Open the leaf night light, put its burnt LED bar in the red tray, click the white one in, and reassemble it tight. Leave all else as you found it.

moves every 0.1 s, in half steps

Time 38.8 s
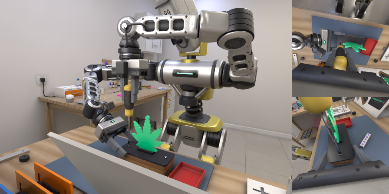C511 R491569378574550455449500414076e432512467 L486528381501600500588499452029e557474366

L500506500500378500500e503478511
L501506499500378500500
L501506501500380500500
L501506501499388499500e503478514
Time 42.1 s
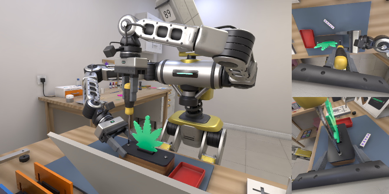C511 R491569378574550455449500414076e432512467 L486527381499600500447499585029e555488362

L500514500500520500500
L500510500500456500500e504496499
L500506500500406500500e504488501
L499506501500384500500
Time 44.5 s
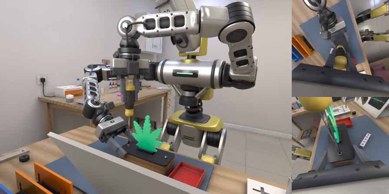C511 R491569378574550455449500414076e432512466 L486528381501600501589499545029e557470369

L500506500500470500500
hold
hold
L500500500
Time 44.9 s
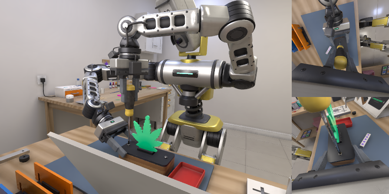C511 R491569378574550455449500414076e432512466 L487528381501600501583499556029e557469369

L499492501500508500500
L499492501500548500500
L500494500500592500500e498512493
L501500499500612500500
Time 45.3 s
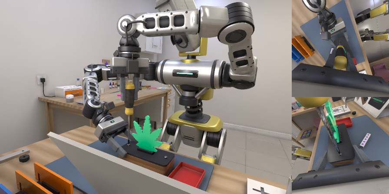C511 R491569378574550455449500414076e432512467 L486527381501600501597499524029e557470369

L500500500500618500500
L499500499500618500500e494520492
L499500499500618500500
L499500501500618500500
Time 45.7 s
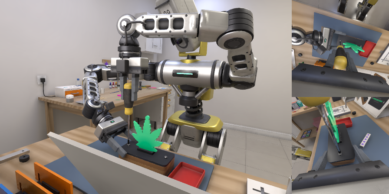C511 R491569378574550455449500414076e432512467 L486527381501600500575499434029e556476366

L499500501499620499500e496516493
L500498500499620499500
L500500500500620500500
L500500500501618499500e500516494
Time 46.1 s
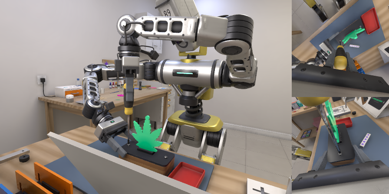C511 R491569378574550455449500414076e432512466 L486527381500600499508499400029e556479364

L500500500501618499500
L499498504500618500500e497512497
L499500501500618500500
L500500500500620500500e499512496
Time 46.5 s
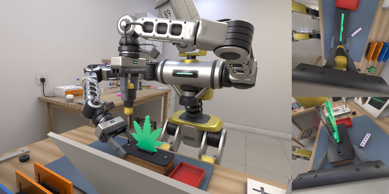C511 R491569378574550455449500414076e432512467 L486527381500600499429499430029e555482364

L500500500500620500500
L501500501500620500500
L501500501500618500500e499510496
L500500500500618500500
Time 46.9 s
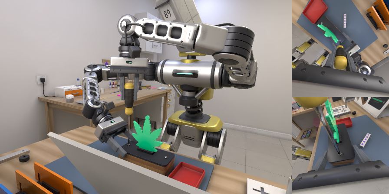C511 R491569378574550455449500414076e432512467 L486527381499600500400499510029e555485363

L500500500500618500500
L500500500500620500500e499510499
L500502500500612500500
L500506500500570500500
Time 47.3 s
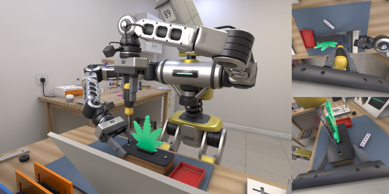C511 R491569378574550455449500414076e432512467 L486527381499600500447500585029e554488362

L501512501500518500500
L500510500500456500500
L500506500501408501500e504492499
L499506501500384500500
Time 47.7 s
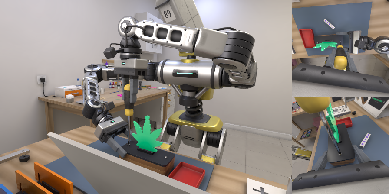C511 R491569378574550455449500414076e432512466 L486528381499600500419499558029e555487362

L499506501500380500500
L497506500500380500500e503490503
L499506499501380501500
L499506499501378501500
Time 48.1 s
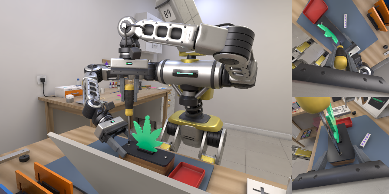C511 R491569378574550455449500414076e432512466 L486528381500600499401499487029e555485363

L497506500500378500500e500486506
L497506500500378500500
L500506500499380501500
L500506500500380503500e506486503
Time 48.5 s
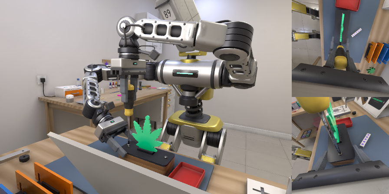C511 R491569378574550455449500414076e432512466 L486528381501600498447499415029e555482364

L499506499500378503500
L499506499500378500500
L499506499500380500500e503484506
L500506500499380501500
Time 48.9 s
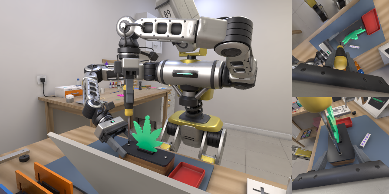C511 R491569378574550455449500414076e432512467 L486528381501600499530499405029e555479365

L500506500499378501500
L500506500499378501500e504482507
L500506500500378500500
L500506500500380500500e506480508
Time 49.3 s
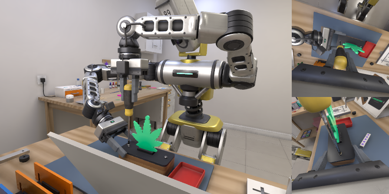C511 R491569378574550455449500414076e432512467 L486528381501600500596499473029e556474367

L500506500500380500500
L500506500499378501500
L501506501499386501500e504478510
L500506500500428500500
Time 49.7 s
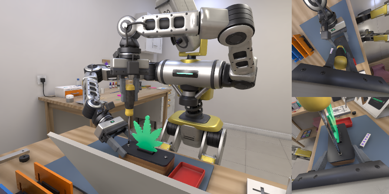C511 R491569378574550455449500414076e432512466 L487528381501600501589499545029e557471368

L500506500500472500500
hold
hold
L500500500
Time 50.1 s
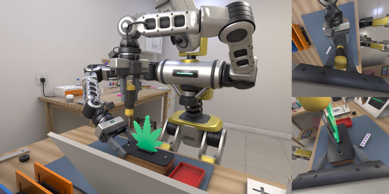C511 R491569378574550455449500414076e432512467 L487528381500600501583499555029e557470369

L500492500500506500500
L500492500500548500500
L500494500500592500500e496514493
L499500499500614500500
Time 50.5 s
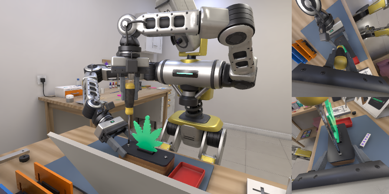C511 R491569378574550455449500414076e432512467 L487527381501600500599499514029e557471368

L499500499500618500500e494518492
L499500499500618500500
L499500501500618500500
L500500500499618499500e494518494
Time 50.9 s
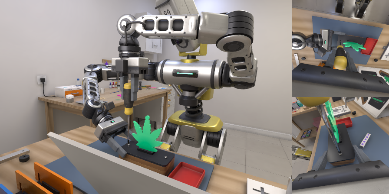C511 R491569378574550455449500414076e432512467 L486527381501600499567499426029e556477365

L500500500499618499500
L499500501501620499500e496514496
L499500501501620499500
L499498501500618500500
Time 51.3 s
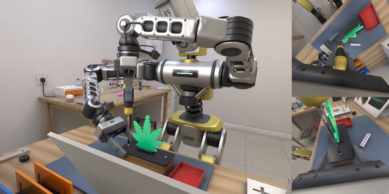C511 R491569378574550455449500414076e432512467 L486527381501600499497499400029e555479365

L500500500500618500500e500514494
L500500500500620500500
L501500501500620500500
L500500503500618500500e499512496
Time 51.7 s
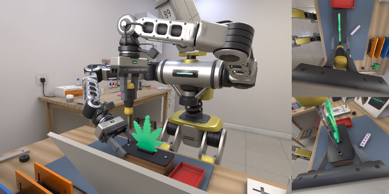C511 R491569378574550455449500414076e432512467 L486527381500600499415499447029e555484363

L500500500500618500500
L500500500500620500500
L500500500500620500500e500510497
L500500500500618500500
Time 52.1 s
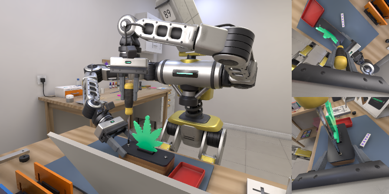C511 R491569378574550455449500414076e432512467 L486527381499600500402499521029e555486362

L501498501500618500500
L501500501500618500500e497510497
L500502500500612500500
L500506500500572500500
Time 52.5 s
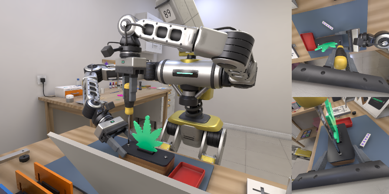C511 R491569378574550455449500414076e432512466 L486527381499600500448499585029e554488362

L500512500500518500500
L500510500500456500500
L499508501500408500500e501494501
L499506501500384500500e504490501
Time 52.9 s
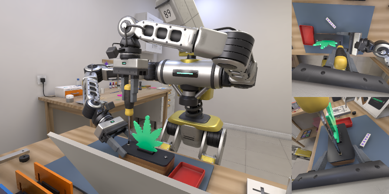C511 R491569378574550455449500414076e432512466 L486528381499600499419500559029e554488362

L499506501501380501500
L499506499501380501500e506490500
L499506499501378501500
L497506500501378501500
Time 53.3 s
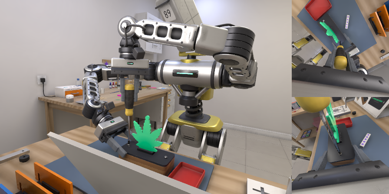C511 R491569378574550455449500414076e432512466 L486528381500600499403499476029e555485362

L497506500500378500500e501488504
L497506500500378500500
L499506499499378501500
L500506500500380503500e503486503
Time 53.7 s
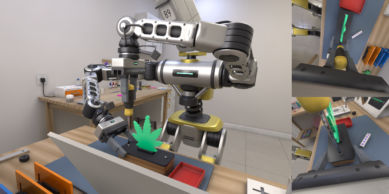C511 R491569378574550455449500414076e432512466 L486528381501600498457499410029e555483363

L499506499500380503500
L499506499499380501500e504484504
L499506499500378500500
L500506500499378501500e504484504
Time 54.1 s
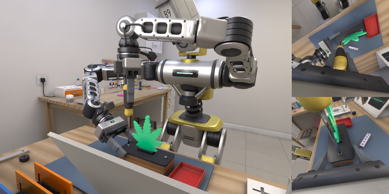C511 R491569378574550455449500414076e432512466 L486528381501600499541499409029e555480365

L500506500499378501500
L500506500499380501500e506482506
L500506500500380500500
L500506500500378500500e506480508
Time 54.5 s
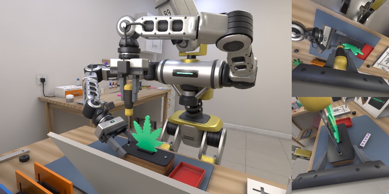C511 R491569378574550455449500414076e432512466 L486528381501600500596499472029e556476366

L500506500500378500500
L500506500500378500500
L500506500500388500500e504480510
L500506500499428501500
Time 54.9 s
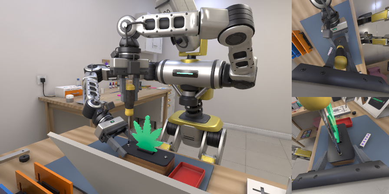C511 R491569378574550455449500414076e432512466 L486528381501600501586499551029e557472368

L501506501499470501500
L500506500
hold
hold
L499500501500500500500
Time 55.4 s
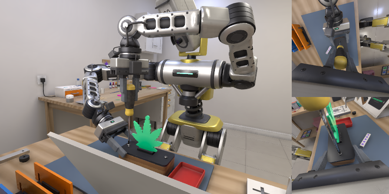C511 R491569378574550455449500414076e432512466 L487528381500600501583499556029e557471368

L499492501500508500500
L499492501500548500500
L500494500500592500500
L500500497500614500500e494518492
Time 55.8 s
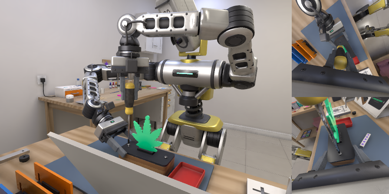C511 R491569378574550455449500414076e432512467 L486526381501600500599499514029e557473367

L499500499500618500500
L500500500499618499500
L499500499499618499500e494518494
L499500499501618499500
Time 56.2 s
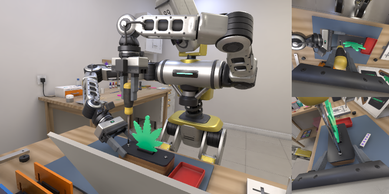C511 R491569378574550455449500414076e432512467 L486527381501600499575499434029e556476366

L500500500501618499500e496514496
L499500501500620500500
L499498501500620500500
L500500500500618500500e497514494
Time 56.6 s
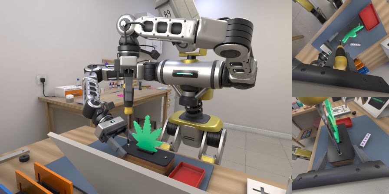C511 R491569378574550455449500414076e432512467 L486526381501600499497499400029e555480364

L500500500500618500500
L501500501500620500500
L500500503500620500500e499512496
L499500501500618500500
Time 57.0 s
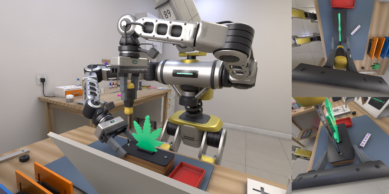C511 R491569378574550455449500414076e432512467 L486527381500600499421499438029e555483363

L500500500499618499500
L500500500499618499500e497512497
L501500501500620500500
L501498501500620500500e500508497
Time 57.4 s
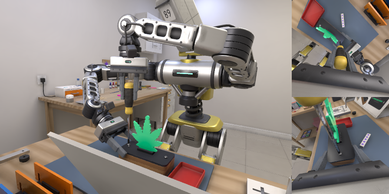C511 R491569378574550456449500414076e432512466 L486527381499600499402499521029e554486362

L500500500500618500500
L500500500500618500500
L500502500501612499500e499508499
L500506500500572500500
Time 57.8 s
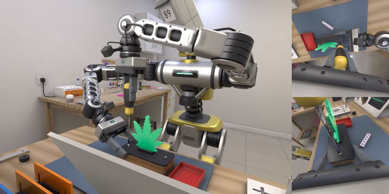C511 R491569378574550456449500414076e432512467 L486527381499600500448500585029e554488362

L500512500500518500500
L500510500500456500500
L499508501501408501500
L499506501501384501500e503492500
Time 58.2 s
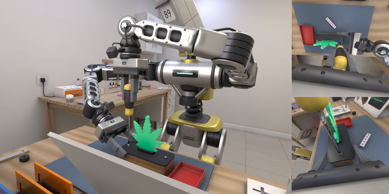C511 R491569378574550455449500414076e432512466 L486528381499600499419500559029e554488362

L499506501501380501500
L497506500501380501500
L497506500501378501500e501492501
L497506500501378501500
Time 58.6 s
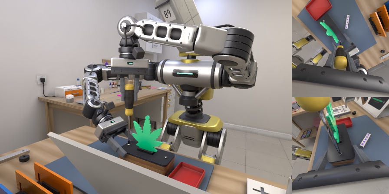C511 R491569378574550455449500414076e432512466 L486528381500600499403500475029e555486363

L499506501501378501500e503486503
L499506501501380501500
L497506500501380501500
L497506500501378501500e503488503
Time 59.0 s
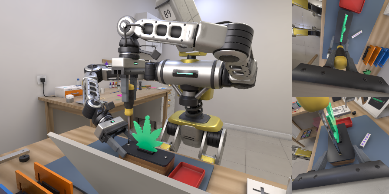C511 R491569378574550455449500414076e432512466 L486528381501600499467499406029e555482364

L500506500499378501500
L500506500499380501500
L499506499500380500500e504486504
L499506499501378501500
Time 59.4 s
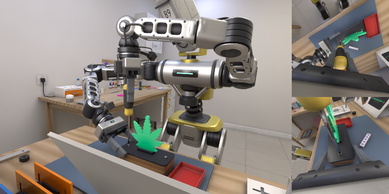C511 R491569378574550455449500414076e432512466 L486528381501600499551499414029e555479365

L500506500499378501500
L500506500499380501500e506484506
L500506500500380500500
L500506500500378500500
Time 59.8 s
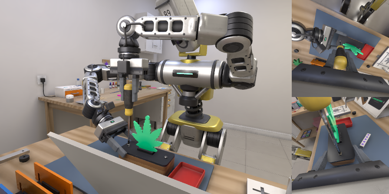C511 R491569378574550455449500414076e432512466 L486528381501600500596499473029e556477366

L500506500500378500500e504480507
L500506500499378501500
L501506501500388500500
L500506500500428500500
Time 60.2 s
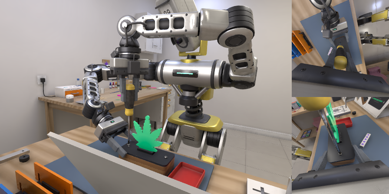C511 R491569378574550455449500414076e432512466 L486528381501600501586499551029e557473367

L500506500500472500500
hold
L500506500500498500500
hold
L500504500
L500496500
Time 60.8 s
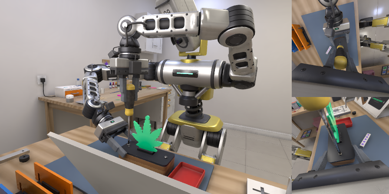C511 R491569378574550455449500414076e432512466 L486528381500600501583499556029e557472367

L504484504500508500500
L520474522500546500500e514484500
L543474536500590500500e527486490
L568482513500612500500e552500467
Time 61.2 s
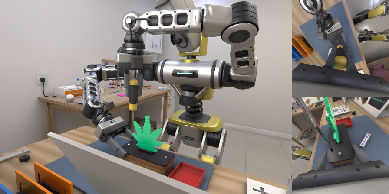C511 R491569378574550455449500414076e432512467 L493523386500600500599500515029e564470364

L585492476501616499500e571514449
L593498453501616499500e584524445
L591500446500616497500e586530449
L584500439499616499500e583534458
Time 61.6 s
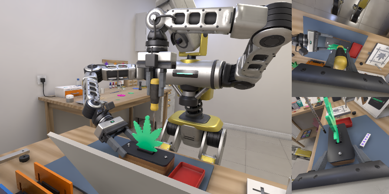C511 R491569378574550455449500414076e432512467 L509522378501600500583499444029e577474356

L570500434500616497500e572536466
L532500436500616497500e536532480
L494500444501616499500
L483500466499616499500
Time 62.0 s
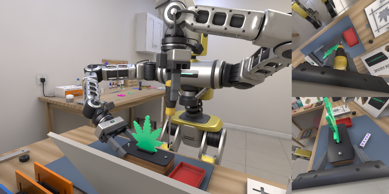C511 R491569378574550455449500414076e432512467 L517522365501600500512500401029e586481351

L493500487499616499500
L499500499500616500500e499514496
L500500500500616500500e503498500
L500500500500616500500e504492501
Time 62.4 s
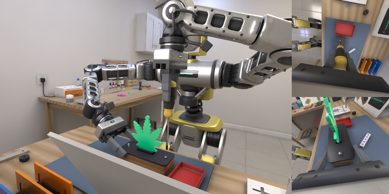C511 R491569378574550455449500414076e432512467 L516522363500600499433499426029e585484350

L500500503500616500500
L501500501500616500500
L500500500500616500500e506498500
L500500500500616500500e506490503
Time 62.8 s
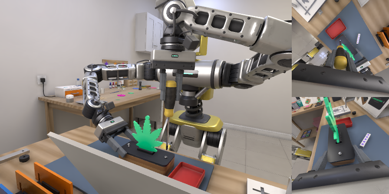C511 R491569378574550455449500414076e432512467 L516522363499600499400499501029e585485350

L501498501500616500500
L501500501501618499500e501504499
L500500500500610500500e501492501
L500498500500570500500
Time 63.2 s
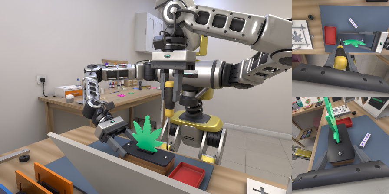C511 R491569378574550455449500414076e432512466 L516522364499600500434500575029e585484350

L500500500500526500500
L500500500
hold
hold
hold
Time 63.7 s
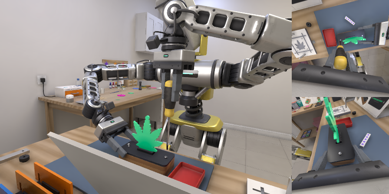C511 R491569378574550455449500414076e432512466 L516522364499600500443500582029e585484350

L497516500
L496532501
L497536500
L499524501500492500500
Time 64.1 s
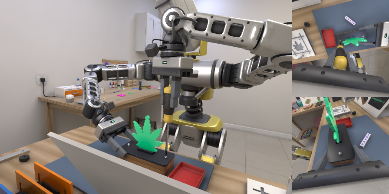C511 R491569378574550455449500414076e432512467 L516528364499600500443500582029e585487349

L500512500500452500500e504494501
L500508500500408500500e504484504
L500508500501386501500e504486504
L497506500500380500500e501486504
